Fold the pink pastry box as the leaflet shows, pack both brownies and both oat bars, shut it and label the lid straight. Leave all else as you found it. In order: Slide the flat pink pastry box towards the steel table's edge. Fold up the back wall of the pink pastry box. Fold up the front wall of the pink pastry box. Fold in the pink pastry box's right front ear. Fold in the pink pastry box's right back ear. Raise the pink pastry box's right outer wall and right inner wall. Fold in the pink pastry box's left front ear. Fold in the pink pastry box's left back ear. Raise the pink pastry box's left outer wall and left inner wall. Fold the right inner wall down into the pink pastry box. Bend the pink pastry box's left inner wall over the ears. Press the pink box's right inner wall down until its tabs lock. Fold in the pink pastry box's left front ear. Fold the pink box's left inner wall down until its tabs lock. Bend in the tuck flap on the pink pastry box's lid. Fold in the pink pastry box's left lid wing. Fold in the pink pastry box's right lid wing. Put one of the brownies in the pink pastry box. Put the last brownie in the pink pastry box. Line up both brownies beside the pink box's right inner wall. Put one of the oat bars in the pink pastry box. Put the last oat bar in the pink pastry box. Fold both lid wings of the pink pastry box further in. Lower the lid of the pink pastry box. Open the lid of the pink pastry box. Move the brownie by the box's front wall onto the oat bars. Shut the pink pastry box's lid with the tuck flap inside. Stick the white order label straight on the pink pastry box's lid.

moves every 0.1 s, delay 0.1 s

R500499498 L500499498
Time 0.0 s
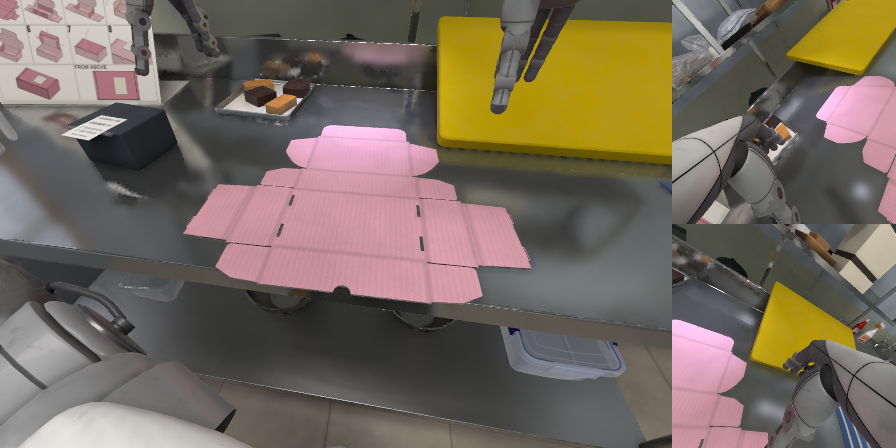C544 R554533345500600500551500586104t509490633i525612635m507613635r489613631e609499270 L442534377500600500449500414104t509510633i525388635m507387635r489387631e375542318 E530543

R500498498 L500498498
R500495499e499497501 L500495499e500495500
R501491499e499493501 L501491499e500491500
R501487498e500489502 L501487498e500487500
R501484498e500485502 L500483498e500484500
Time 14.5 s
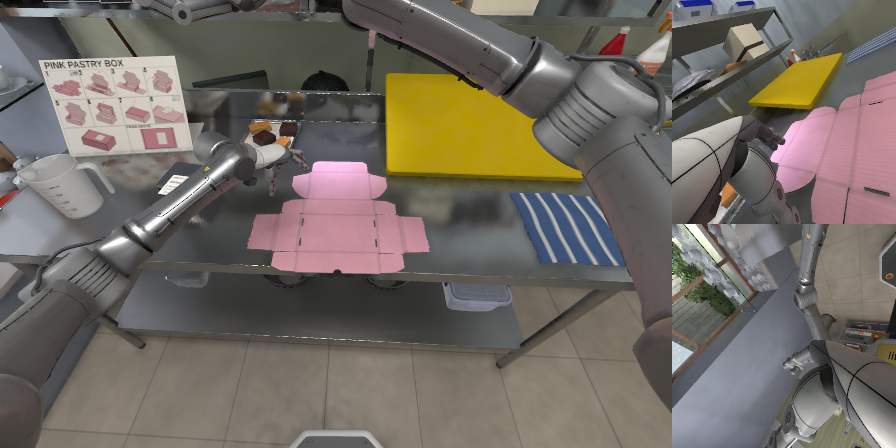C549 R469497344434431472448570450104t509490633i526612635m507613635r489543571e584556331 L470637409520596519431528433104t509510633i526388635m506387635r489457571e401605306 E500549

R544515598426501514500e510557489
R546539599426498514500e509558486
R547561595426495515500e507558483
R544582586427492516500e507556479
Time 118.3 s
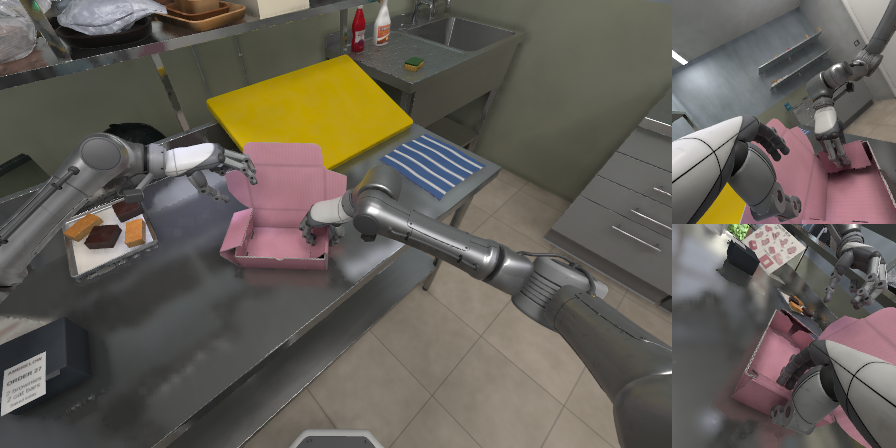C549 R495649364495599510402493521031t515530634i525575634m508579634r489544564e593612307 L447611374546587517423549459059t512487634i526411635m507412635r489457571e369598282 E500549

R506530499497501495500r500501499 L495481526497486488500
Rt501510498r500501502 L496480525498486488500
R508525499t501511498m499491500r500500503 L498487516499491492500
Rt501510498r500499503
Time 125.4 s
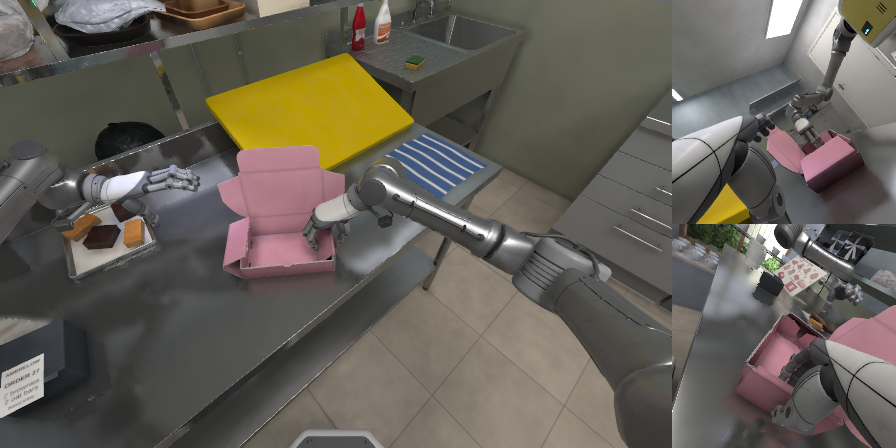C549 R497650362491600499401491494030t515531634i525577635m506578636r489546560e593606311 L412626368564576508424565490104t506538616i525358612m507360614r488362612e366592279 E500549

Rt502531488 Lt500497504i502504505r500498498
Rt502531488 Lt500497504
Rt502531489 Lt500497504i503507506
Rt501531489m500475489 Lt500497503i504512507
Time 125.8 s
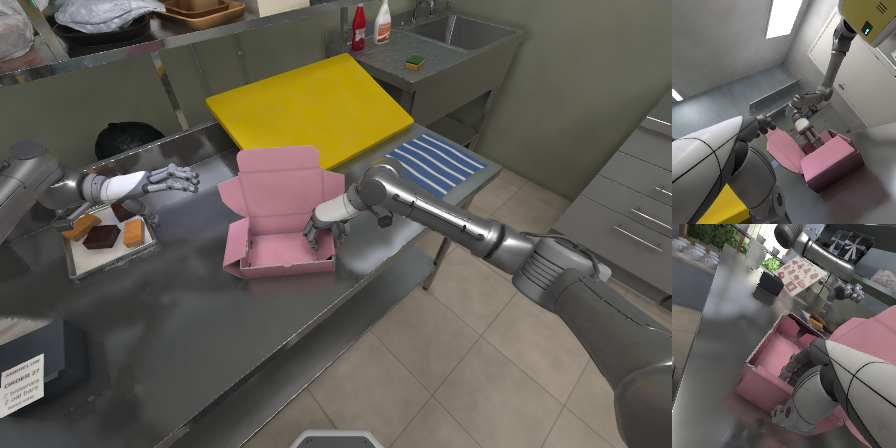C549 R497650362491600499401491494030t515531634i525577635m506578636r489546560e593606311 L412626368564576508424565490104t506536619i527361617m507357612r489357608e366592279 E500549

Rt501531489 Lt500497503i508507505
Rt501531489 Lt500498502i508507505
Rt501531489 Li505507505
Rt501531489 Li501509505
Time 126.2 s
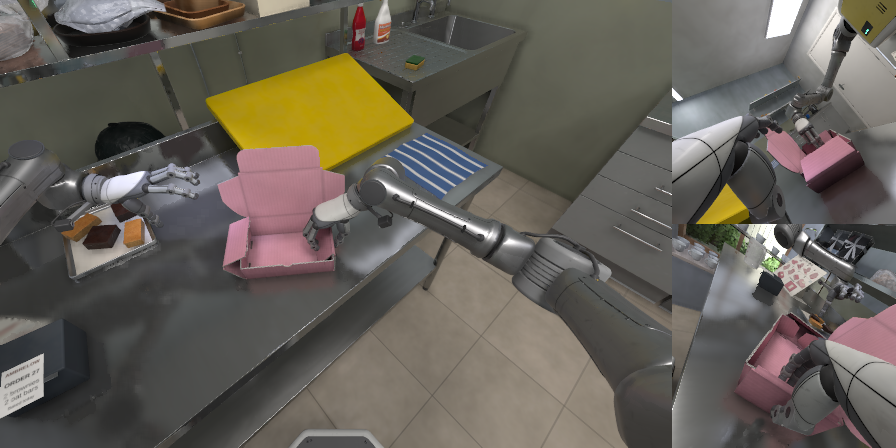C549 R497650362491600499401491494030t515531634i525577635m507578636r489546560e593606311 L412626368564576508424565490104t506531623i535371623m507357612r489357608e366592279 E500549

Rt501531489 Li499510505
Rt501531489 Li498510504
Rt501531489 Li498510504
Rt501531489 Li498510504
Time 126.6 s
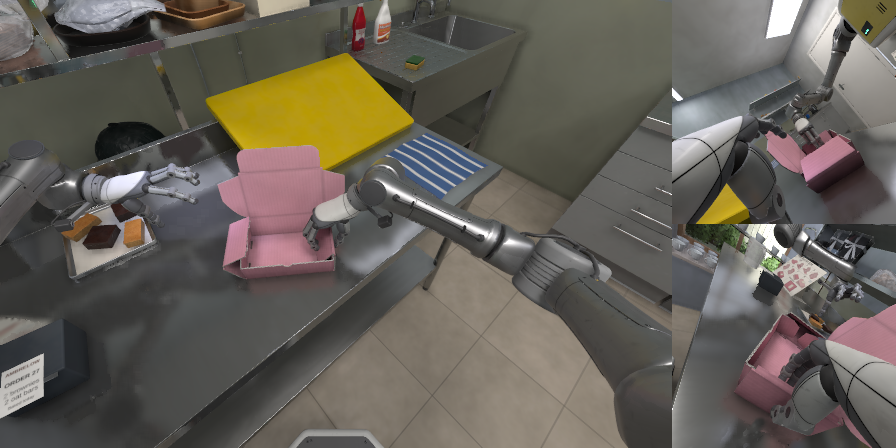C549 R497650362491600499401491494030t515531634i525577635m507578636r489546560e593606310 L412626368564576508424565490104t506529625i535383630m507357612r489357608e366592279 E500549

Rt501531489 Li499509503
Rt501531489 L502498498499499501500i499510503
R502502499t501531489 L506497495496493503500i498511502
R502501499t501531489 L511495493493487504500i498510502e484489477
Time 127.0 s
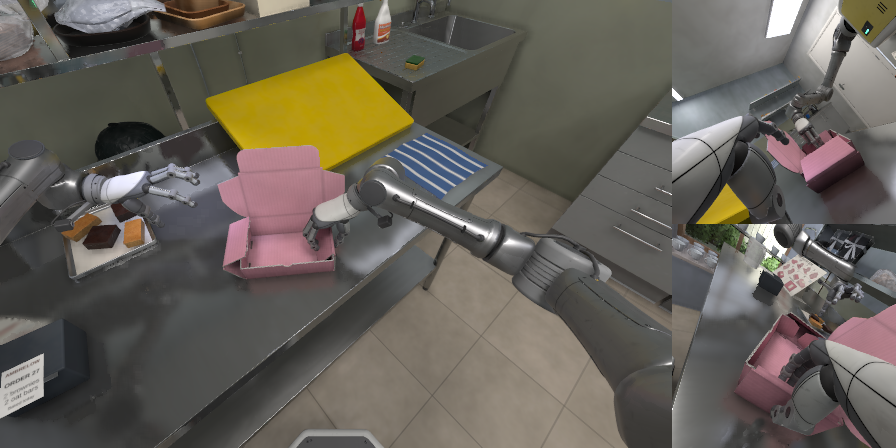C549 R497650362491600499401491494030t515531634i526577635m507578636r489546560e593606310 L412625368563577509424564488104t506529625i533398635m507357612r489357608e364591277 E500549

R501500499500502500500t501531489m499475488 L513493490491484504500i498510502
R501500500500504500500t501531489 L514493490491483504500i498510501
R501500501500505500500t501531488i498485496 L514493490490483505500i498511501
R500501501500505500500t501532488 L515493490490482505500i498511500
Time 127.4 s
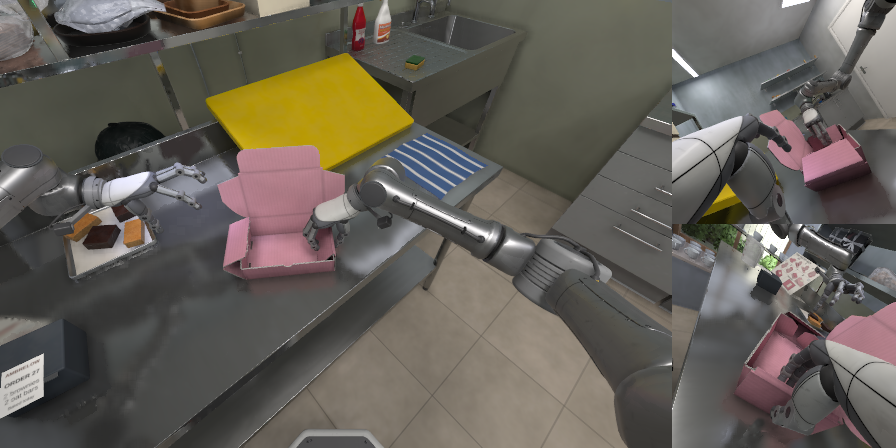C549 R497650362492600499400492497030t515530634i526576635m507578636r489546560e593606310 L416624365557582511425557467104t506529625i530410637m507357612r489357608e358586269 E500549

R500501501500505500500t501532488 L516494490490481505500i498510500
R500500501501505500500t501532488 L518495489489481505500i498510500
R500500501501505501500t501532488 L520495490489481506500i498510499e490446500
R500500501500505501500t501532488 L519496491491482506500i498511499
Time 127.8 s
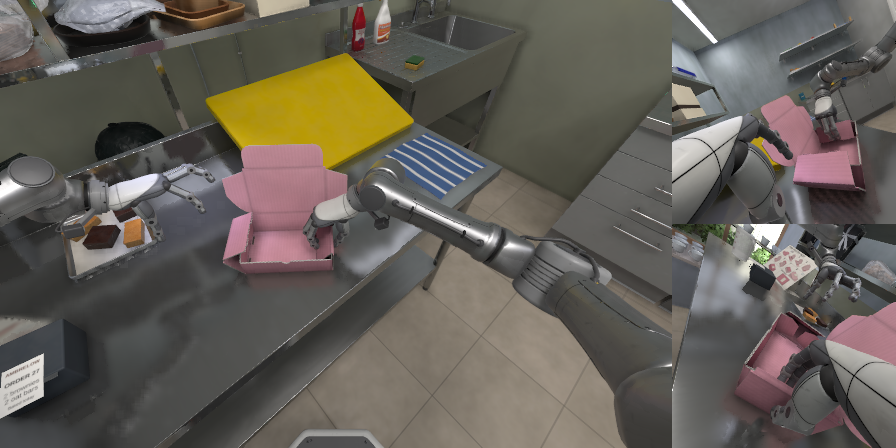C549 R497650363492600500400492503030t515530634i526576635m507578636r489546560e593607310 L421623361547588511433544440104t506529625i528423637m507357612r489357608e352572262 E500549

Rt501532488 L518497492493485504500i498511498
Rt501532488 L517498491494488502500i498510498
Rt501531488 L520499490494490502500i498511497
Rt501531488 L524501490494489503500i499509498
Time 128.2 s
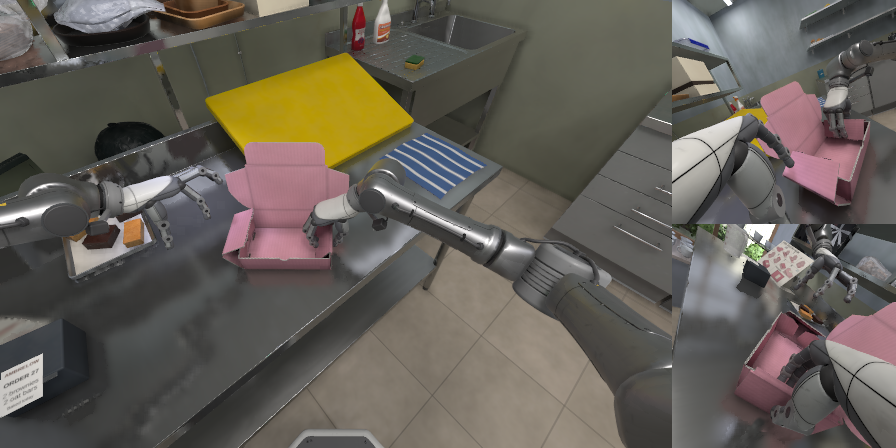C549 R497650364492600500401492508030t515530634i525576635m507578636r489546560e593607309 L428622358538592509447530421104t506529625i525439635m507357612r489357608e350556263 E500549

Rt501532488 L528504492493487504500
Rt501532489 L531505493492485504500
Rt501532489 L535505494492484504500
Rt501532489 L537505494492483505500
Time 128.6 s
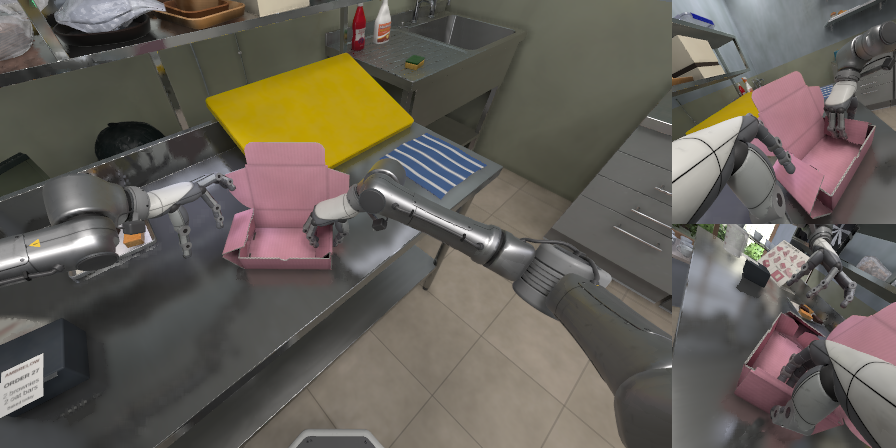C549 R497650364492600500401492508030t515530634i525576635m507578636r489546560e593607309 L438624355533594506459519411104t506529624i524446633m507357612r489357608e352569265 E500549

Rt501532489 L537506495491483505500
Rt501532489 L537507495491484505500
Rt501532488 L537507496491484505500
Rt501532488 L537507497491484505500
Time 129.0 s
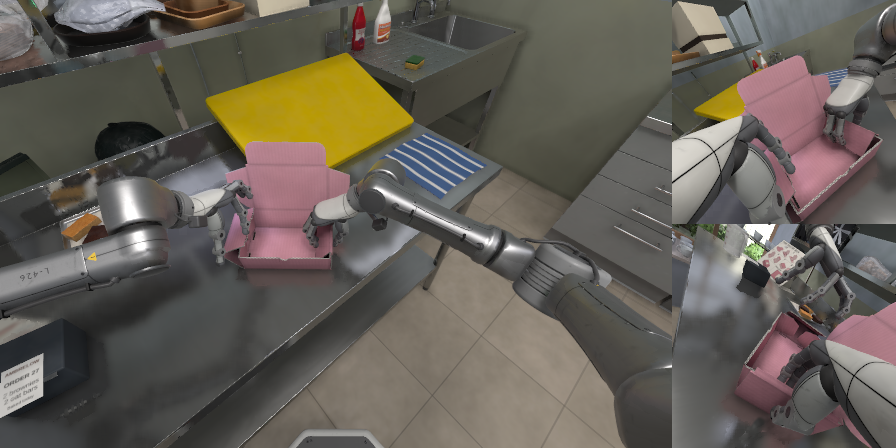C549 R497650364492600500401492508030t515530634i525575635m507578636r489546560e593607309 L452626353526597501481506402104t506529624i524446633m507357612r489357608e361587276 E500549

Rt501532489m499475488 L531506497492487505500
Rt500532489 L517503498
Rt500532489
Rt500531489
